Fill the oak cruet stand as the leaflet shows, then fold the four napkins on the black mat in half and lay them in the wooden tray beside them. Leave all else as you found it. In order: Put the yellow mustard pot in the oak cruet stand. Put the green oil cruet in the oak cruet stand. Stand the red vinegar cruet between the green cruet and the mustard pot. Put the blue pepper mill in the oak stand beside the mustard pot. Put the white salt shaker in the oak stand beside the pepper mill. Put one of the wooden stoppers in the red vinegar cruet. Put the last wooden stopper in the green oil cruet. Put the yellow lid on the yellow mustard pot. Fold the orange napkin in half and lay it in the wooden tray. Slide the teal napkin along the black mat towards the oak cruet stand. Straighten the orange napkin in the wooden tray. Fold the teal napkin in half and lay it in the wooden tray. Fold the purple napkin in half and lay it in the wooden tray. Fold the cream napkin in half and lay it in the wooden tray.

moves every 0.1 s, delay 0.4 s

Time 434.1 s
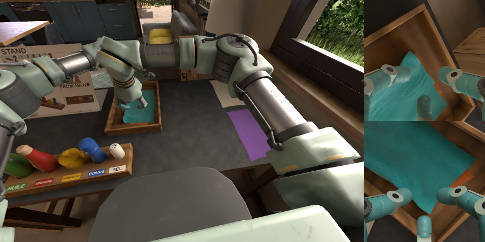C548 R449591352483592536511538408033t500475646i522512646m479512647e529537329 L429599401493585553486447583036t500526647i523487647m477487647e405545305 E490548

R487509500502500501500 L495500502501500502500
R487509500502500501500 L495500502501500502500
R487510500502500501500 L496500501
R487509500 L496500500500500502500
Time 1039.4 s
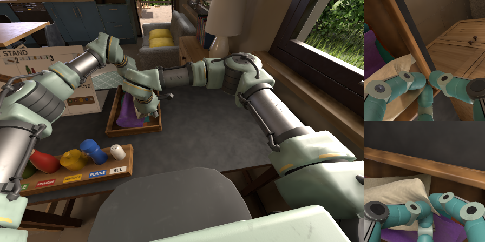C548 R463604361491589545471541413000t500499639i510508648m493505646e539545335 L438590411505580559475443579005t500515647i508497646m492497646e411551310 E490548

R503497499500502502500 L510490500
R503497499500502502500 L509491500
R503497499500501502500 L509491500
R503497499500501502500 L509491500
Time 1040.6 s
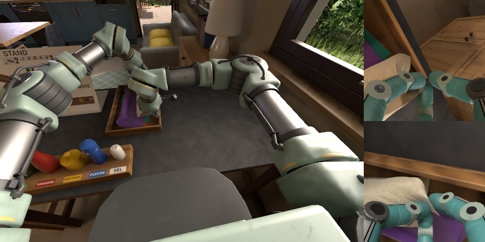C548 R465602361486588545465538414000t500499639i510508648m493505646e543546336 L445583413505580559475443579005t500515647i508497646m492497646e417546312 E490548

hold
L501499498
hold
R500499499 L500500498
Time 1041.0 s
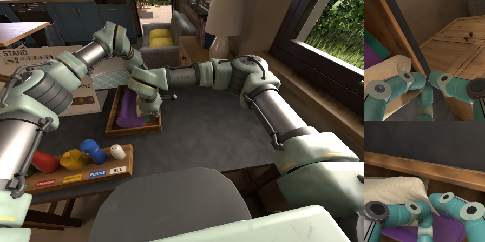C548 R465602361486588545465538414000t500499639i510508648m493505646e543546336 L445583413505580559475443579005t500515647i508497646m492497646e417546312 E490548

L499502498
L498503498
R500500498 L498504498
R499500498 L498504498
R499500498501500499500 L498504498
L498504498
L498504498
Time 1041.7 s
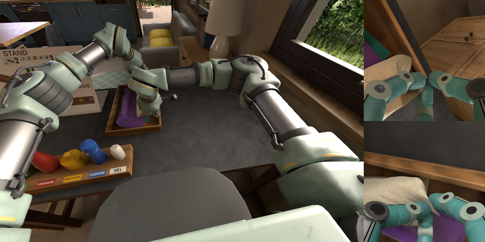C548 R465602361486588545465538414000t500499639i510508648m493505646e543546336 L445584413505580559476443579005t500515647i508497646m492497646e416547312 E490548

R500499498 L498505498
R500500498500500499500 L497505498
R499500498 L497505498
L496505498
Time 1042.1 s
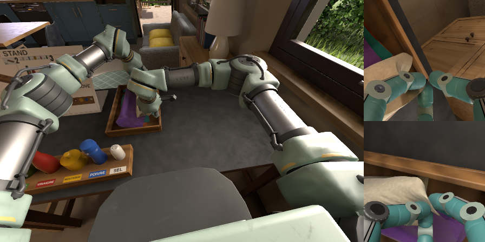C548 R464603360487588546466539415000t500499639i510508648m493505646e542546336 L444586413505580559475443579005t500515647i508497646m492497646e416548312 E490548

R499500499500500499500 L495505498
L495505497
R500500499500500499500 L495505497
R499500499501499499500 L495505497
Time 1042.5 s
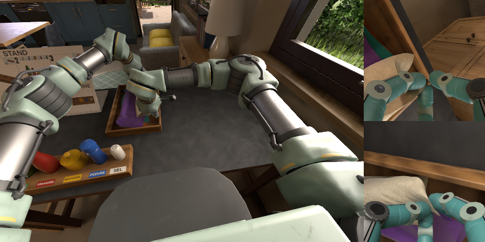C548 R464603360488588546466539415000t500499639i510508648m493505646e541546336 L443588413505580559475443579005t500515647i508497646m492497646e415549312 E490548

R499500498501499498500 L494505498
L494505498
R499500499 L494505498
R499500499500500499500 L494505497
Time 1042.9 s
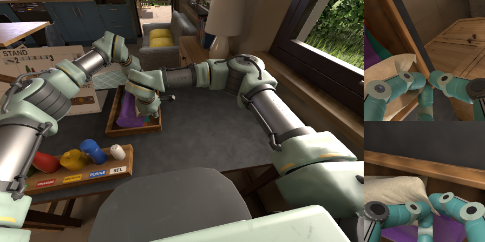C548 R464603360489588546466540415000t500499639i510508648m493505646e540546336 L441590412505580559475443579005t500515647i508497646m492497646e413551311 E490548

R499500499500500499500 L494505497
R499500498 L494505497
R499500498500500499500 L494505498
L495505498
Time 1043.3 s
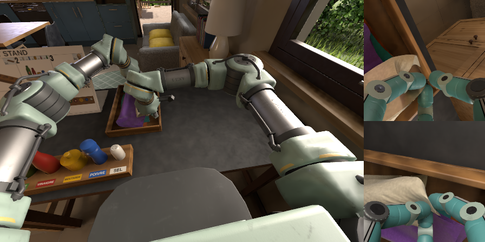C548 R463604360490588546468541415000t500499639i510508648m493505646e539546336 L439592412505580559475443579005t500515647i508497646m492497646e412552311 E490548

R500500499500499498500 L495505498
R500500499 L495505497
R499500499 L494505497
R499500499501500499500 L494505497
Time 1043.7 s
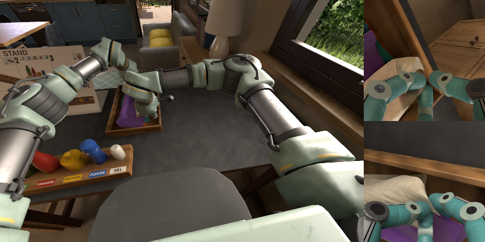C548 R463604360491588546468541415000t500499639i510508648m493505646e538546335 L437594412505580559476443579005t500515647i508497646m492497646e411553310 E490548

R499500499501500499500 L494505497
R499500499 L495504497
R499500499500500499500 L495504497
R499500499500500498500 L495503497
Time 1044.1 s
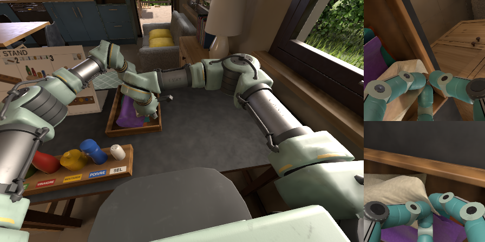C548 R462605360492588546470542414000t500499639i510508648m493505646e537545335 L435597412505580559475443579005t500515647i508497646m492497646e409555309 E490548

R499500499 L495504497499500500500
R499500500 L494504497
R499500500500499499500 L494504497
L494504498
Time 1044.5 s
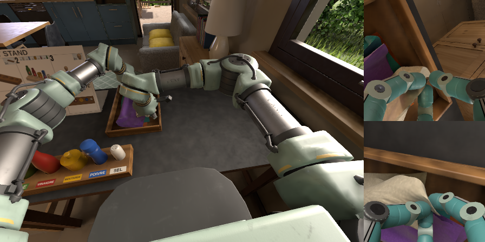C548 R462605360493588547470543415000t500499639i510508648m493505646e536545335 L433599411505580559476443579005t500515647i508497646m492497646e408556309 E490548

R499501499501499499500 L495504498
R499500499501500499500 L495504497
R499500499 L495504497
R499500499500500499500 L494503497
